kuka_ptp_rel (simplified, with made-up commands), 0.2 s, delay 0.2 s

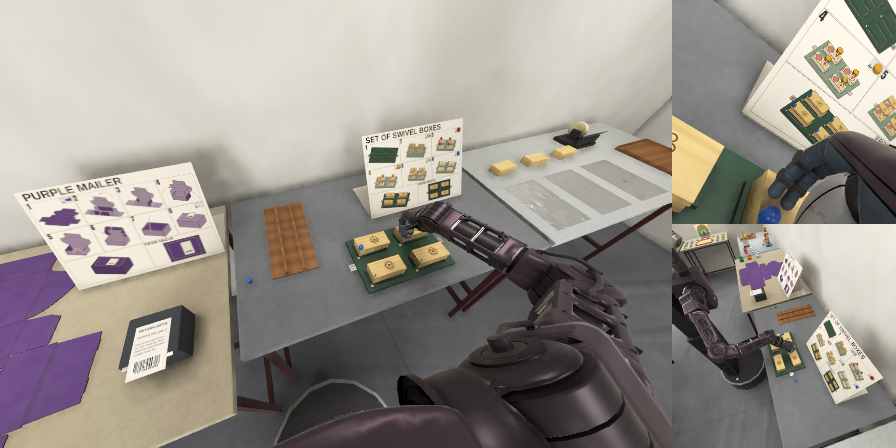R joints 17 64 -31 93 40 -50 42, 488 -399 66, 0 0 -100, 97 -25 0, 20, tips 12 23 104, 20 56 105, 6 56 105, -8 33 56, -18 33 50. Torso joints 707. Base. Camera 124 -29 645, 62 -22 -76, -33 -94 0

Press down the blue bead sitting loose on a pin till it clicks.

GRIP(12.1)
SET_thumb({thumb_x -0.2, thumb_y 3.3, thumb_z -0.1})
SET_index({index_x 0.0, index_y -4.2, index_z 0.0})
SET_middle({middle_x 0.0, middle_y -5.1, middle_z 0.0})
